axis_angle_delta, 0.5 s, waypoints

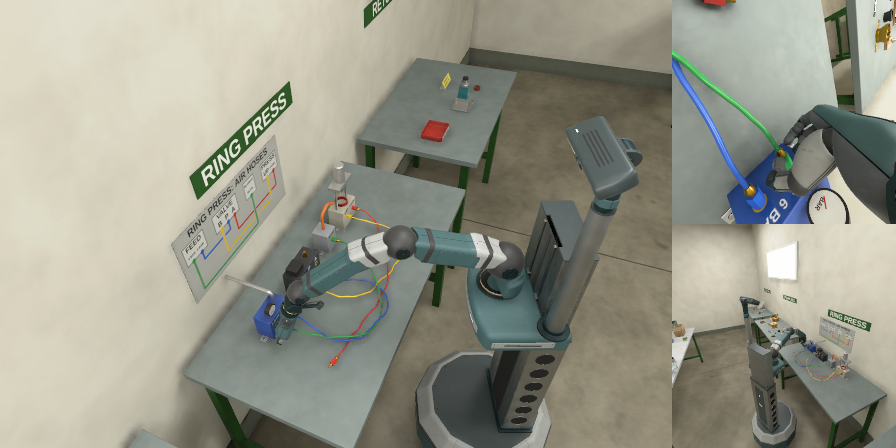R 766 47 47, 28 -56 -78, 35 82 -46, 13, tips 17 27 107, 17 67 108, 6 43 74. Base. Camera 453 1008 1473, 7 -71 -70, -100 -4 -7

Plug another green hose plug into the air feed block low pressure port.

position: -0.3 -0.2 -0.1; gripper: 0.4; thumb: 0.0 0.5 0.0; index: 0.0 -0.9 0.0; middle: 0.0 0.0 0.0
base: 0.0 0.0 0.0
